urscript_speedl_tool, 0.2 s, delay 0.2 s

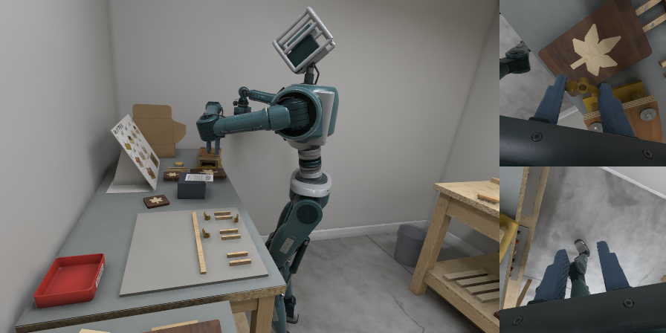R -27 299 1654, 1 100 2, 63 -2 77, 34. L -154 362 1267, 2 100 -4, -86 4 51, 38. Base. Camera 498, 2 32 95, 100 -7 0

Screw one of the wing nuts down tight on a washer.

speedl(in_tool([0.000, 0.000, 0.000, 0.00, 0.00, 0.00]), a=5) # right
rq_move(176) # right
speedl(in_tool([-0.169, 0.086, 0.029, 0.01, -0.01, 0.14]), a=5) # left
rq_move(187) # left
set_base([0.000, 0.000, 0.00])
